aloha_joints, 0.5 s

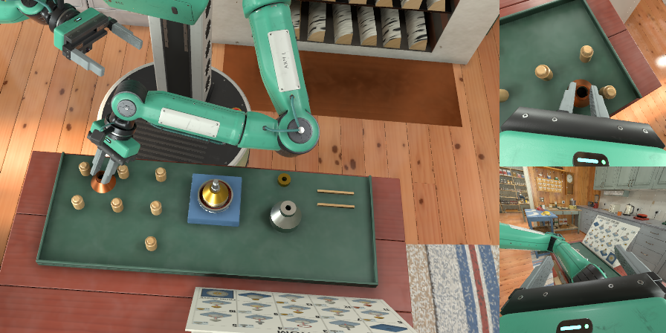R joints 77 45 -75 144 25 -32 -132, 408 38 317, 35 93 -7, 91 -32 25, 110. L joints 62 29 -76 119 -142 82 58, 554 10 51, 52 -26 -81, -44 -90 0, 25. Torso joints 565. Base. Camera 1094 403 1233, -48 -5 -88, -22 97 7
[1.078, 0.501, -1.327, 2.071, -2.484, 1.427, 1.009, 0.22, 1.352, 0.786, -1.312, 2.513, 0.444, -0.555, -2.311, 1.00, 0.565, 0.000, 0.000, 0.000]

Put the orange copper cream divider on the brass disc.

[1.110, 0.532, -1.298, 2.070, -2.412, 1.405, 0.941, 0.00, 1.352, 0.785, -1.312, 2.513, 0.444, -0.555, -2.311, 1.00, 0.565, 0.000, 0.000, 0.000]
